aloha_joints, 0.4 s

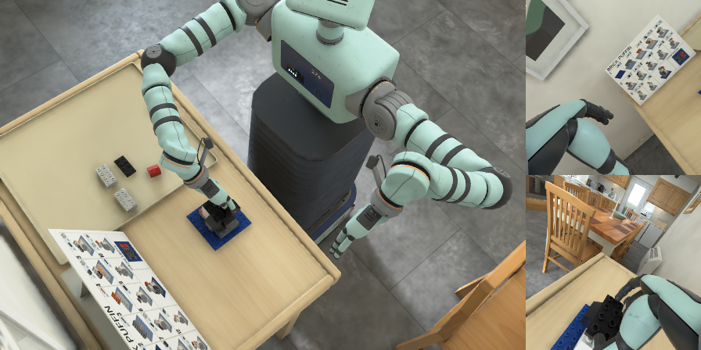R joints 84 29 -65 79 130 -75 1, 458 75 967, -29 2 -96, 7 100 0, 36, tips 14 6 95, 13 72 96, 5 38 53. L joints 18 103 30 110 134 -109 66, 399 395 1218, 0 0 -100, -100 0 0, 81, tips 13 10 103, 18 -89 104, 3 -90 105. Torso joints 239. Base. Camera 876 514 2324, -36 -28 -89, -72 69 7
[0.318, 1.793, 0.525, 1.929, 2.337, -1.907, 1.152, 1.00, 0.013, 0.010, 0.103, 0.018, -0.089, 0.104, 0.003, -0.090, 0.105, 1.474, 0.509, -1.142, 1.387, 2.267, -1.314, 0.010, 0.45, 0.014, 0.006, 0.095, 0.013, 0.072, 0.096, 0.005, 0.038, 0.053, 0.239, 0.000, 0.000, 0.000]

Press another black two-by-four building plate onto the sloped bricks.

[0.318, 1.792, 0.525, 1.928, 2.337, -1.906, 1.151, 1.00, 0.013, 0.010, 0.103, 0.018, -0.089, 0.104, 0.003, -0.090, 0.105, 1.459, 0.488, -1.135, 1.337, 2.311, -1.344, -0.020, 0.26, 0.014, 0.021, 0.093, 0.015, 0.057, 0.093, 0.005, 0.038, 0.053, 0.239, 0.000, 0.000, 0.000]
